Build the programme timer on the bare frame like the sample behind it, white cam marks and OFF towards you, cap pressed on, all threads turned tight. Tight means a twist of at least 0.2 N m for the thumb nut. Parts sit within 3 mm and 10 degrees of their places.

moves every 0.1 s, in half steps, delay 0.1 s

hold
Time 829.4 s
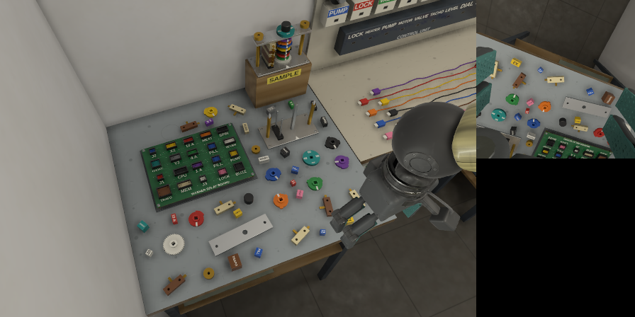C557 R554634307500600500410500455112e631502253

Re508500512
Re519500528
Re524500539
Re522500531
hold
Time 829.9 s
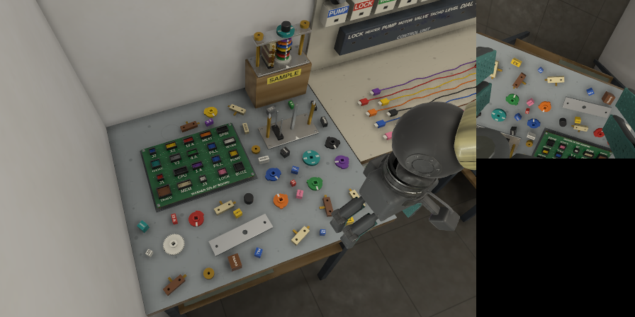C557 R554634308500600500410500455112e635502259

hold
hold
hold
hold
B503500502
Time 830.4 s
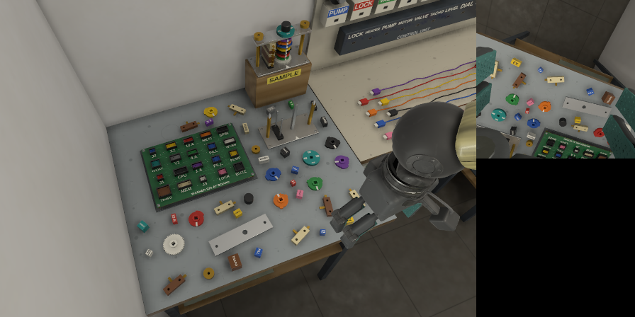C557 R554634307500600500410500455112e635502260

B511500510
B523500521
R495504503 B535501531
B546502540
B553502546
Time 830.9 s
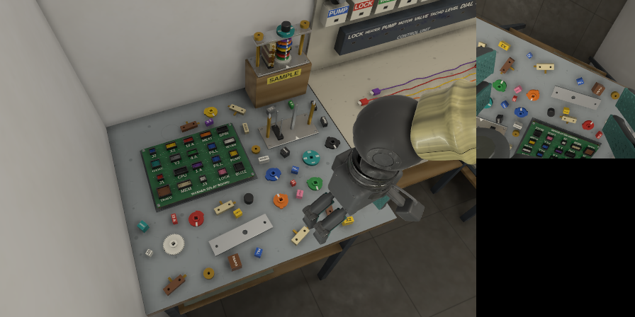C557 R535634311499600501415500447112e620502271

R496502501 B557503549
B559503551
R497500499 B558503548
B553502545
B544502537
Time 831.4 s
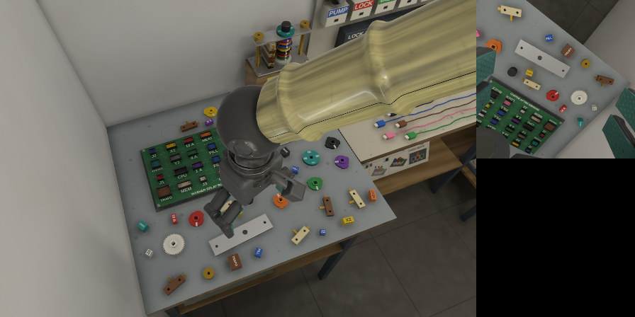C557 R492634315500600500427500431112e587502291

B534501529
B522501518
R504498499 B510500508
hold
R506496498
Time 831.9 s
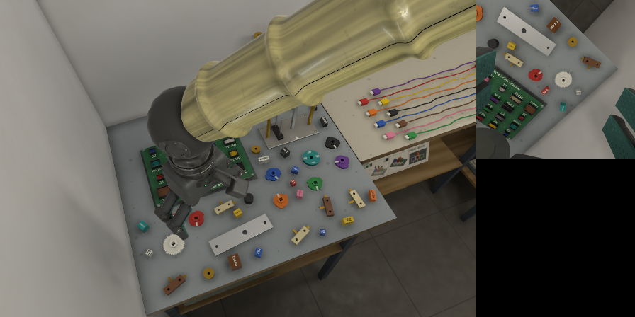C557 R483634315500600500431500428112e575502297

hold
hold
R510500515504510502500e512494506
R526498533509522506500e525488505
R544496557514536510500e534480493
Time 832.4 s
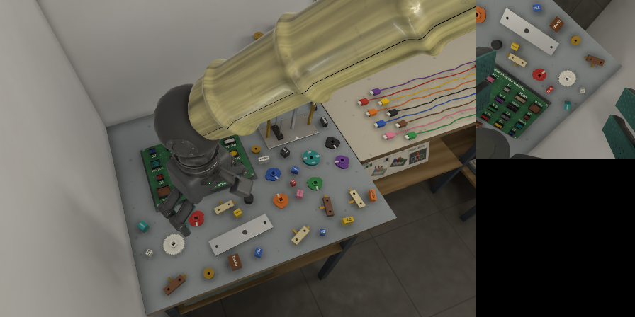C557 R485634318498600504425501434112e578501298

R558498577519548514500e538476474
R565498587524556513500e529478458
R567498590527558511500e517484454
R569498593530560508500e506490459
R570498595529560504500e495498465
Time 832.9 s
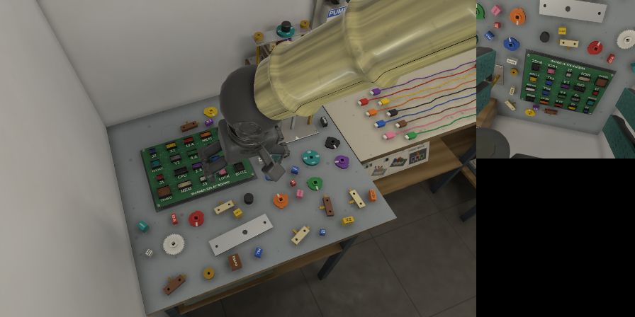C557 R503634342494596528402500480112e585496289

R567498590529556500500e483506468
R561496582528552498500e476510475
R548496562522540497500e476510487
R532498539515526497500e483508497
R515500519508514497500e489506498
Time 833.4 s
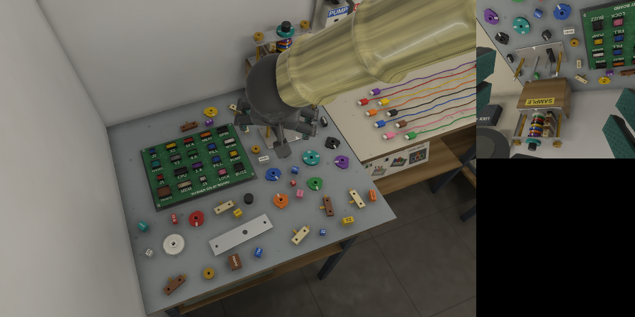C557 R518633361511588546403500523112e581497286

R505500507e493504497
Re496502498
hold
R496502498500498500460
R483514490498490501460e504500527
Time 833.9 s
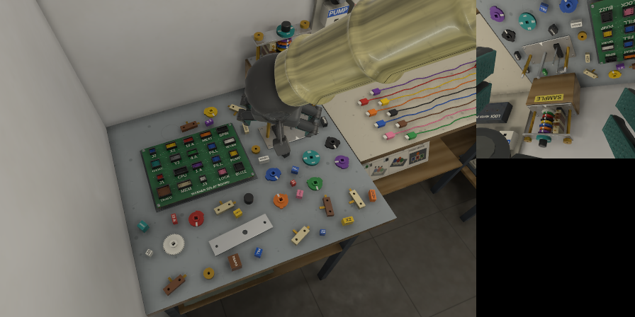C557 R517634361511588546403500523102e580498286

R466530479494478502460e506504554
R444554468488464501466e493514571
R426570456483452500500
R415580447480446499500
R411582445480444499500
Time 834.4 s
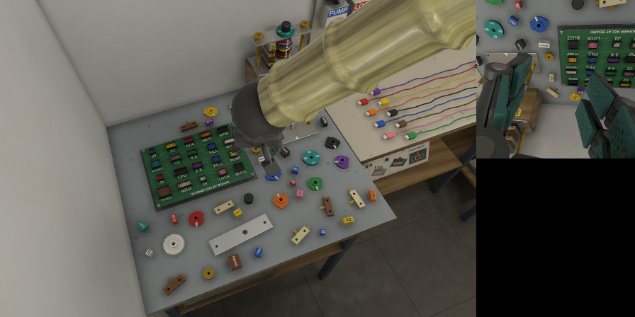C557 R501649351497593537401501488058e576503305

R412582447479444498500e460562608
R413582448479444495500e456572606
R413584448480444492500
R414582445482444491500
R414582445483444490500
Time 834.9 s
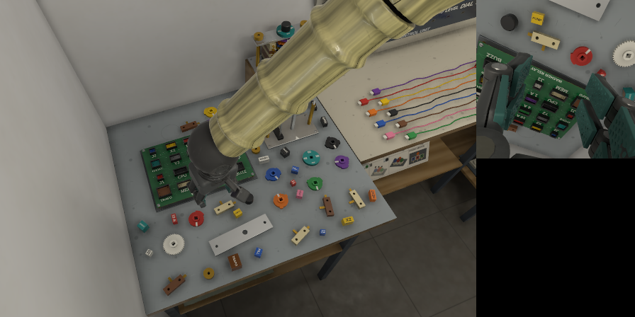C557 R477671337490598515421501439058e562525332

R415582447485444489500
R415582447486444487500e437628563
R420576451489448488500e437624543
R439558462493460490500e449598521
R462538473495472493500
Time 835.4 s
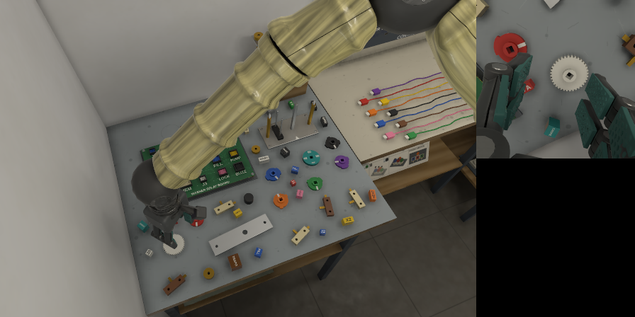C557 R455692323500600501460501408058e546556345

R481518484498486497500
hold
hold
hold
hold
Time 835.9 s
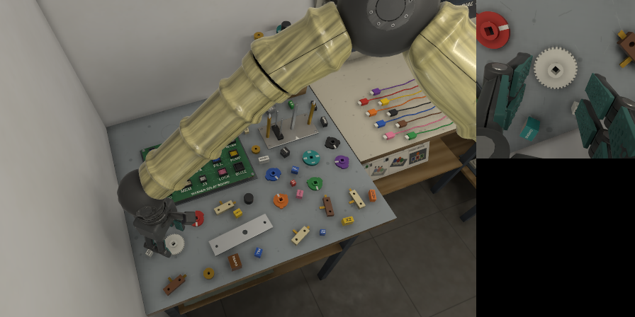C557 R454694322500600501463501407058e543561345

hold
R499500503
hold
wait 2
R500498500500500500469
hold
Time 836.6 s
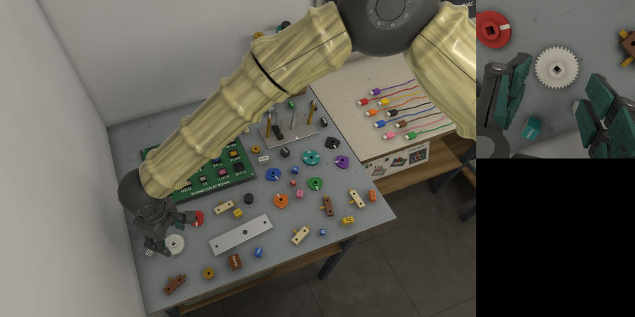C557 R454694322500600501463501407057e543561346

hold
hold
hold
hold
R503510498
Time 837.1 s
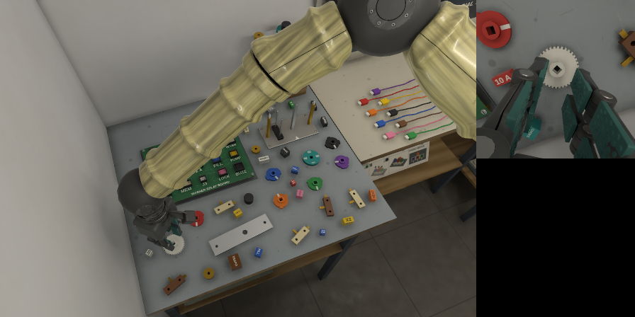C557 R454694323500600500463501407027e544561346

R511526498
R511538498500498500500
R504540499
R502530499
R501514497
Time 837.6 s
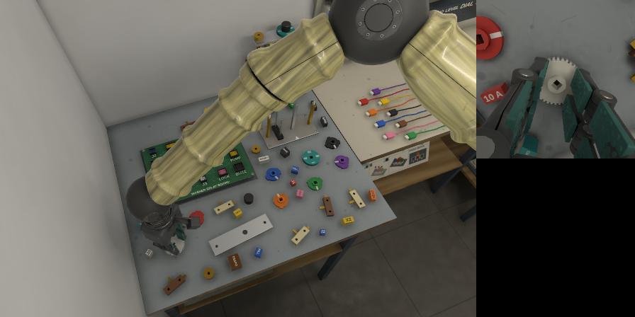C557 R455702322500600500464500407027e541565345

hold
R500500500
R500500500500500500482
hold
R500500500
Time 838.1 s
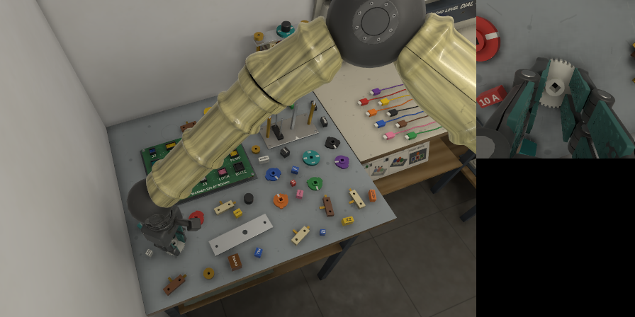C557 R455703322500600500464500407015e541565345

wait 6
R499500498
hold
hold
hold
R500472500e513486508
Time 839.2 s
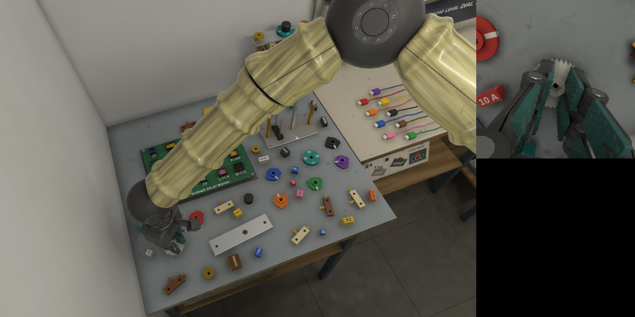C557 R455703322500600500464501407015e541565345

R500444500
R504422502
R511418509500502500500
R534428539500506500500e555450530
R562446569499508498500
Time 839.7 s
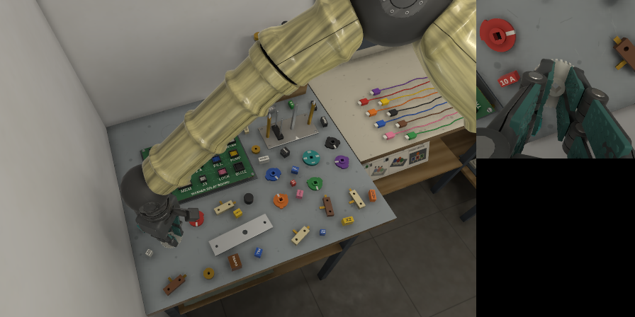C557 R457686324500600501463501407015e550552348

R579462589497510499500
R585468595499512498500e585464553
R586474593499512498500e585472553
R586478596502512499500e586474550
R588480600502512499500
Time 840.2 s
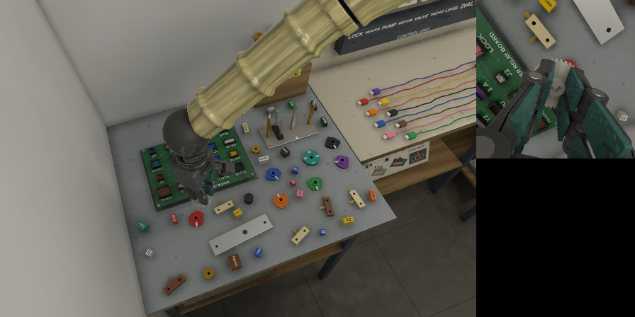C557 R481675351499600500452500412015e574542363

R590484598501512497500
R588484600499512498500e590488542
R587486598500512500500e593494543
R588486600502512499500e591494537
R589488597501512497500e588496532
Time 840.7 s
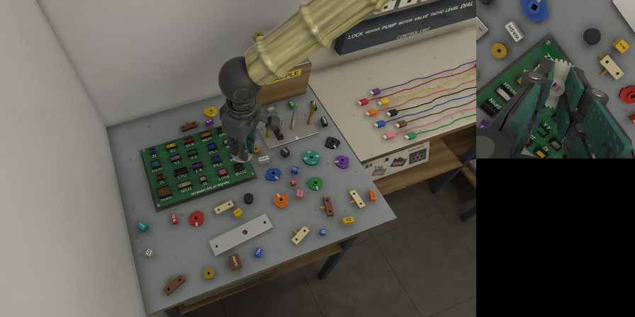C557 R506671379499600500443499418015e600539375

R586488596502512499500e585500529
R586490596502512499500e584504527
R587494598502512499500e583508525
R584496593502510499500e575510521
R564502572502508499500e556510515
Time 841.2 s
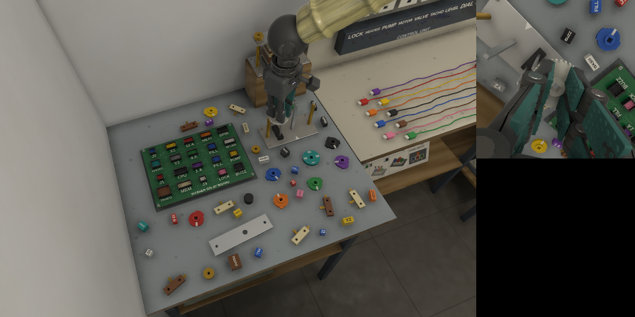C557 R530669406500600500434500425015e624541383

R543504548502506499500
R519502524
R505498507
hold
R499500498
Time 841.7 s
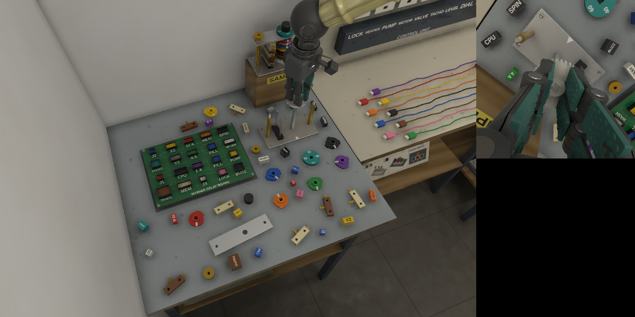C557 R536670413500600500432500427015e629542384

hold
R499500498
hold
R498498497
R495498496
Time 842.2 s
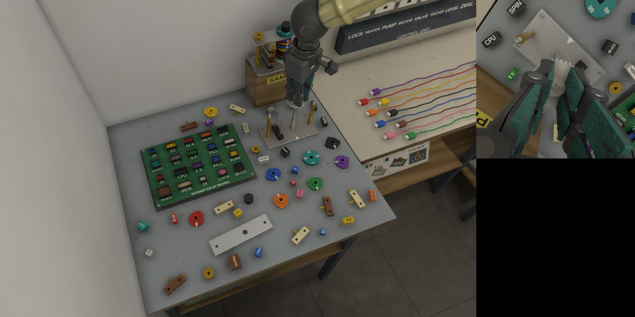C557 R536670412500600500432500427015e628542384

R496500498
R500500500
hold
R504502499500502500500
R506508498
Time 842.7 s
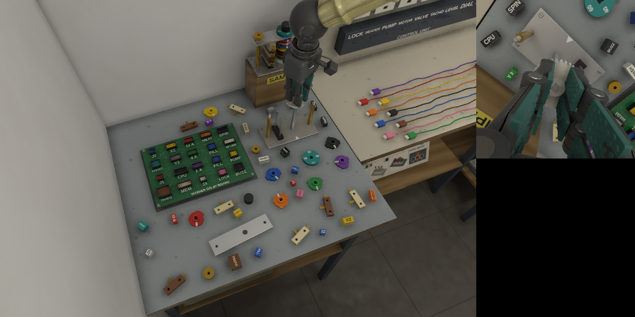C557 R536670412500600500431500427015e628542384

R503514498
R502522499
R500520500
hold
hold
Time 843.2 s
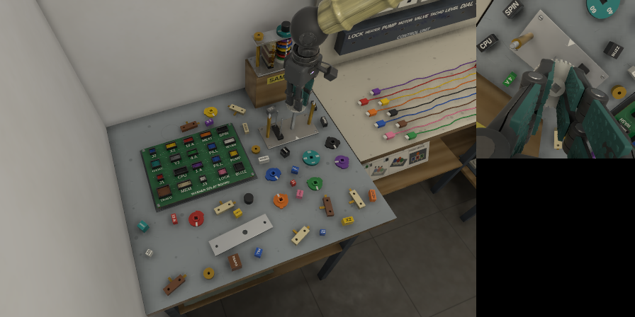C557 R536675412500600500431500427015e627543385

hold
hold
R499518498
R499538498e489522512
R500560500
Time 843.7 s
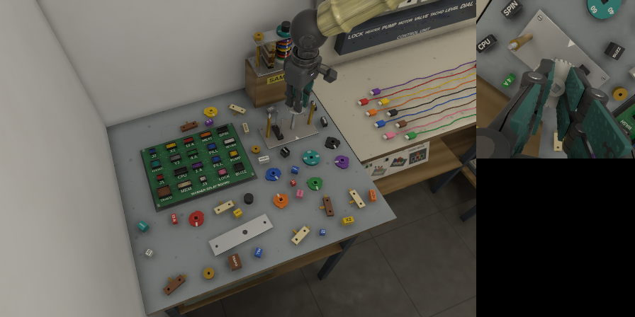C557 R536679412500600500431501427015e625545386

R500572500
R501574497
R501568497500500500500e475538517
R502552499e483532514
R502532499
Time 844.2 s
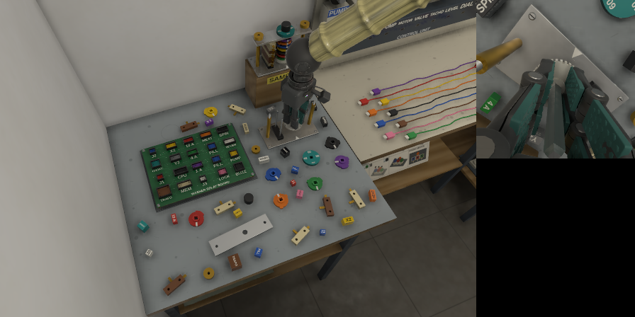C557 R536698412500600500431500427015e618555390

R502514499
hold
hold
R500498500500500500511
hold
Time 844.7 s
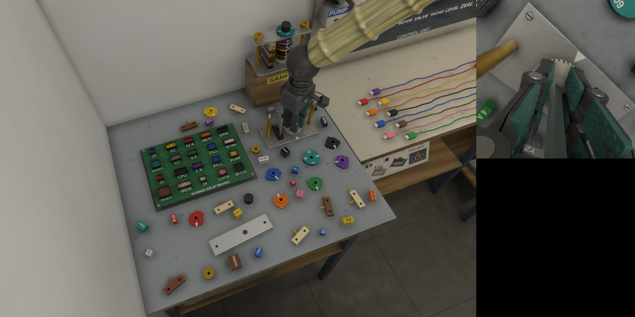C557 R537699412500600500431500427024e617556390

hold
hold
R499500498
hold
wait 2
R499474498
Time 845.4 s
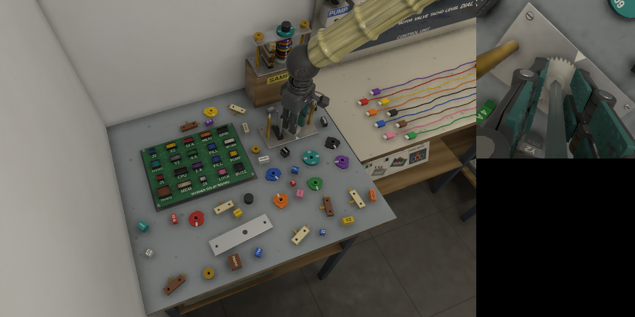C557 R536699412500600500431500427026e617556390

R499448498
R501422497e534462486
R502406499500500500530e542458483
R500402500e540456480
R500414493e534462479
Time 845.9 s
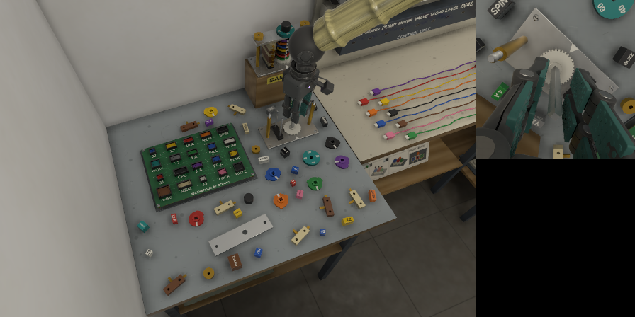C557 R537678412500600500431500427026e626545386

R505444465499494498500e525466480
R515478434499488498500e518470480
R521510410500486500500e507474483
R525532395500484500500e495480486
R525548393499482498500e480484489
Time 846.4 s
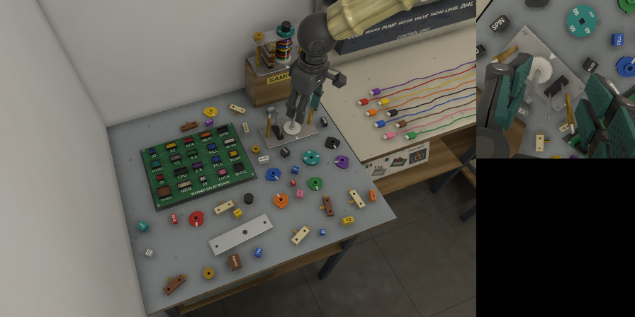C557 R541674393500600500439500421056e630537381

R526556397499482498500e468490488
R525562403500484500500e456494489
R521562410498486501500
R516554435497490499500
R510544462499494498500
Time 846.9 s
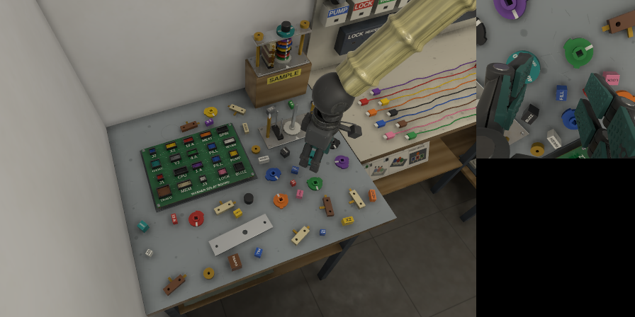C557 R547690369500600500451500413056e617536377

R504522485
R501506494
hold
R498500501
hold
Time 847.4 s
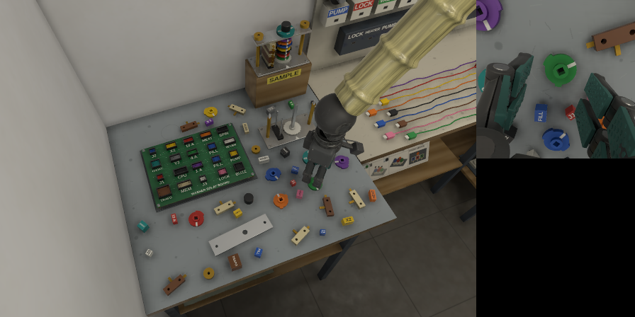C557 R548693367501600500452500412056e613536377

hold
R501498502
hold
hold
R500500500
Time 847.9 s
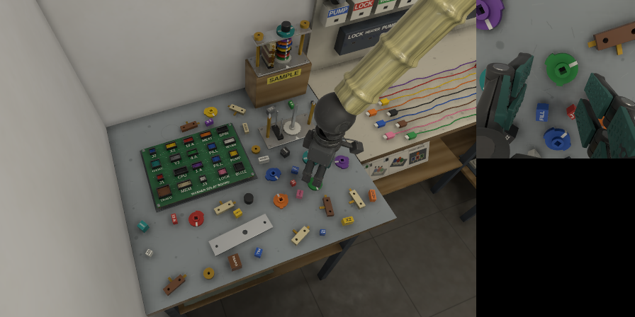C557 R548693367501600500452500412056e613536377

hold
hold
R502500499500500500471
hold
hold
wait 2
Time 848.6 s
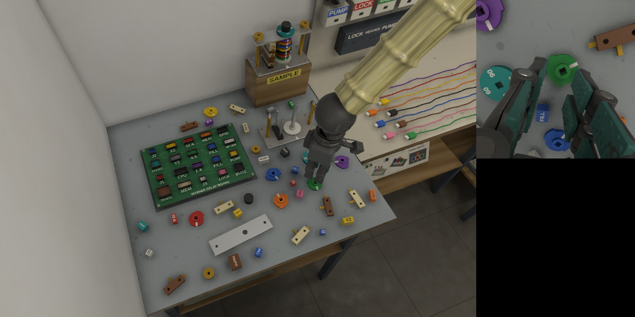C557 R548693367501600500452500412027e614536377

hold
R499490496
R503472486e523484494
R504490485
R504540492
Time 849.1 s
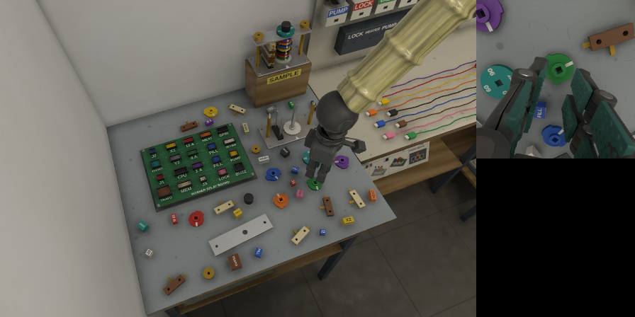C557 R549691365500600500452500412027e615534376

R501568497
R497560499e454530510
R500534500e476520507
R502510499
hold
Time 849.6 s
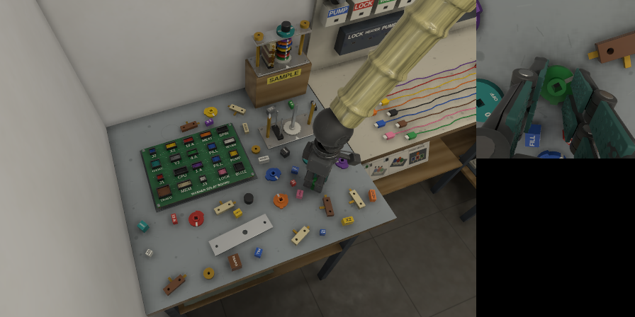C557 R549703365500600500452500412027e605541378

R499502498500500500482
hold
hold
R500500500
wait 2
R500476500
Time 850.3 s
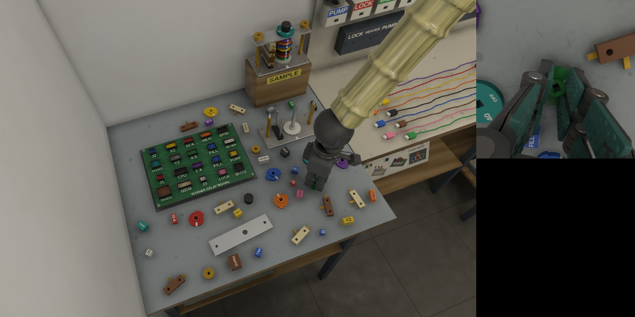C557 R549703365500600500452500412015e605541378

R500450500
R500426500e563464493
R498414504e576466494
R492412530500498500500e582476499
R483416560500496500500e583492508
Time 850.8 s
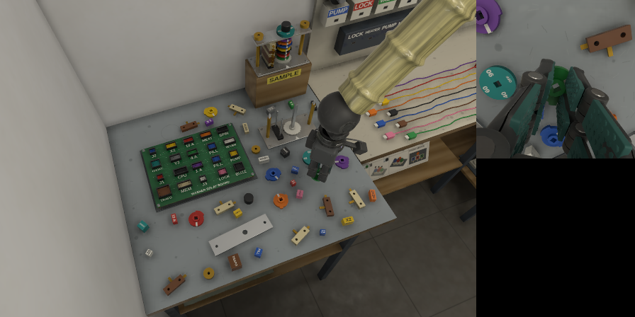C557 R548683368500600500453500412015e622532376

R479426582499494498500e571508514
R475436595500492500500e555516516
R471444603500494500500e537522518
R471450605500494500500e522524518
R472460607500492500500e509526520
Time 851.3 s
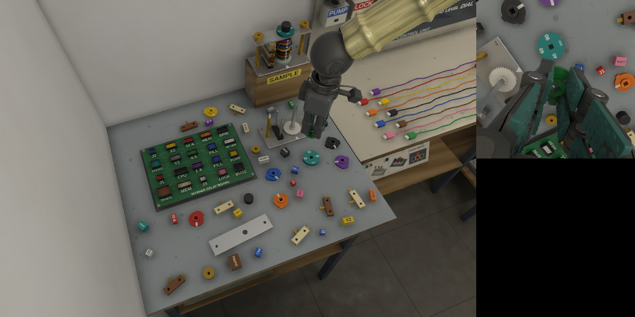C557 R542667391500600499457499410015e636537381

R474470603503492501500e499528520
R481496581
R486526551503498501500
R490544524
R496552505
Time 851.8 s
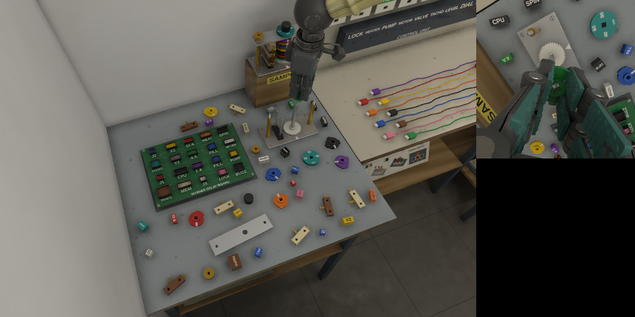C557 R537666412500600500462500408015e633544386

R501546497500500500500
R501530497e495518511
R502514499e500512507
R500504500
R500500500
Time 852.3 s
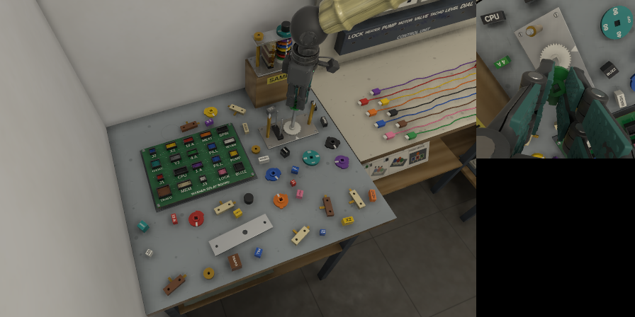C557 R536674412500600500462500408015e631548388

hold
R500502500
R500518500
R500538500
R500558500
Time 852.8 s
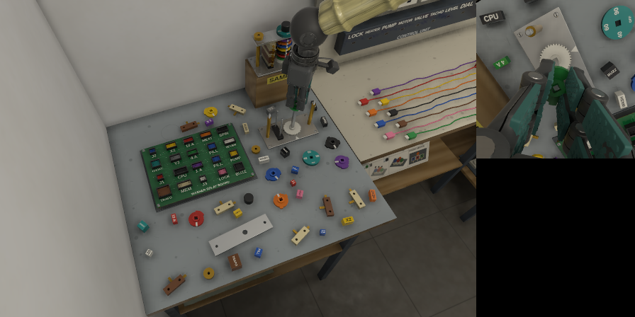C557 R536677412500600500462500408015e629549388

R500572500e475534517
R500576500e475538517
R502570499e476536514
R502550499
R502532499
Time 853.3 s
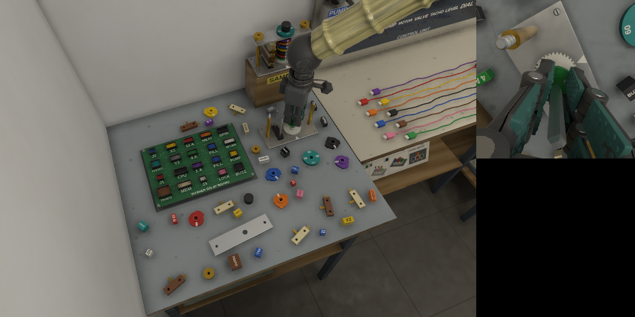C557 R536696412500600500462500408015e622558392

R502514499
hold
hold
R502500499500500500511
hold
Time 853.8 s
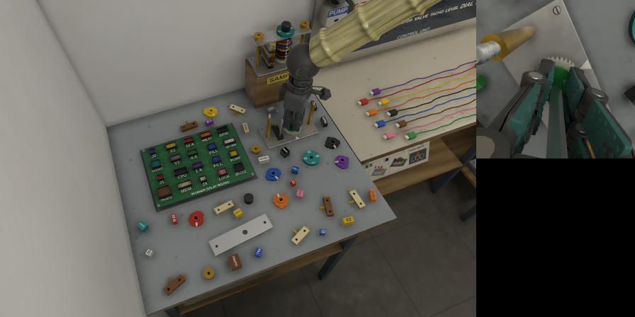C557 R536699412500600500462500408019e622559392

hold
hold
hold
hold
R497476499
R497448499
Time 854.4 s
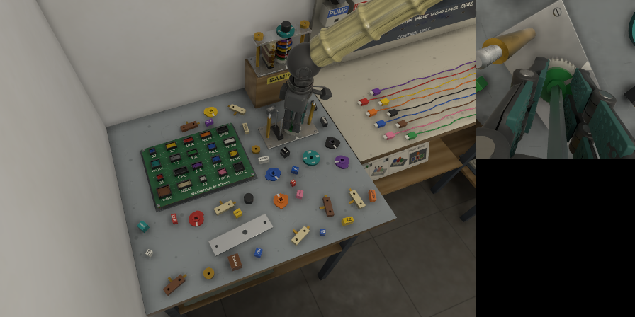C557 R537698412500600500462500408026e622558392

R499416498e531462486
R499398496500500500530e541456482
R497402495e535458481
R488418489e518464480
R462450463e482472481
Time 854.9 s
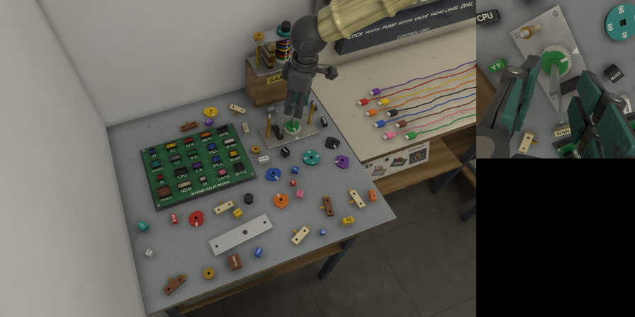C557 R536673411499600500462500408056e631546387

R436480435e443478481
R420502416e420484480
R416514410e409490478
R415520408e405498475
R416522410e404502474
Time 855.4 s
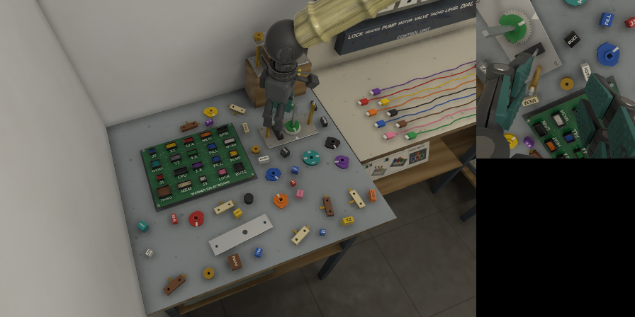C557 R515673389500600500462500408056e609542380

R416526410e404506469
R413528409e402510468
R413530409e403516465
R416528410e405518461
R417530411e408520459
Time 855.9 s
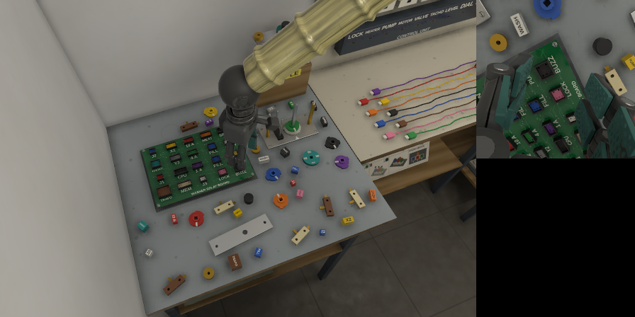C557 R492681365501600500462500408056e582545370

R420532412e409524456
R419532415e412528454
R423530417e419530454
R440524434e438526463
R460516457e459518475
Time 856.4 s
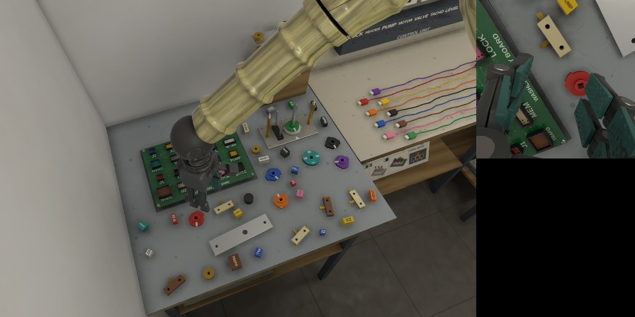C557 R472689343501600500462500408056e559553358

R481508479
R494502492
hold
R500498500500498500500
hold
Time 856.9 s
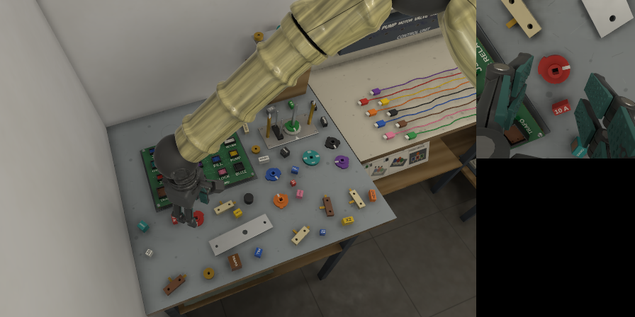C557 R468690339500600500462500408056e556554356

R501500502500500500500
hold
hold
R500526500500500500471
R500552500
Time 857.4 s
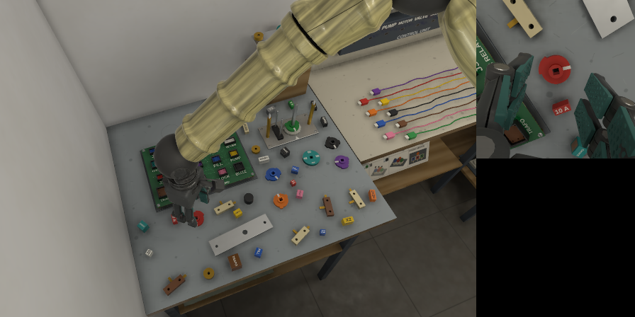C557 R468692339500600500462500407054e556555356

R500560500
R500550500e482532503
R500526500e492520503
Re498506501
R500502500500500500490
